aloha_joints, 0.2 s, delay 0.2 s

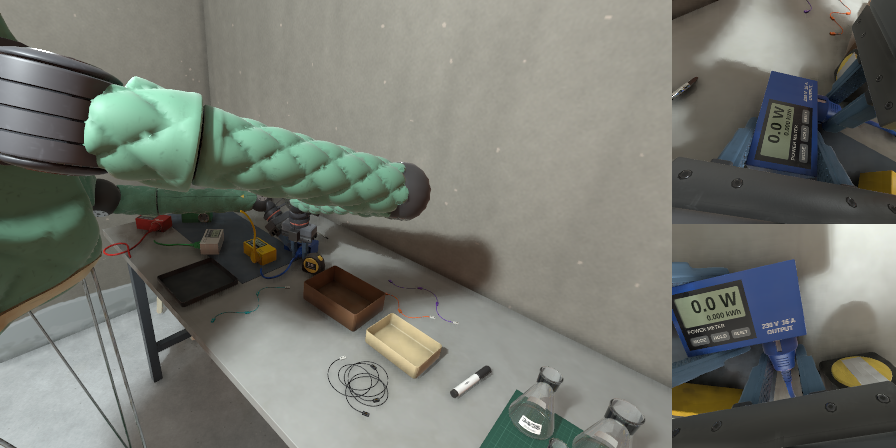R joints 72 41 -102 96 68 -66 -120, 765 -188 24, 7 0 -100, 3 -100 0, 28. L joints 44 16 -59 73 -95 56 -59, 825 -141 23, -1 -77 -64, -100 0 2, 60. Torso joints 831. Base. Camera -175 -730 674, 82 36 -44, 43 -90 7
[0.761, 0.272, -1.037, 1.266, -1.651, 0.969, -1.022, 0.54, 1.251, 0.708, -1.779, 1.672, 1.191, -1.155, -2.096, 0.25, 0.831, 0.000, 0.000, 0.000]

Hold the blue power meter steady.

[0.761, 0.270, -1.035, 1.261, -1.624, 0.995, -1.065, 0.45, 1.252, 0.701, -1.775, 1.654, 1.198, -1.155, -2.107, 0.00, 0.831, 0.000, 0.000, 0.000]
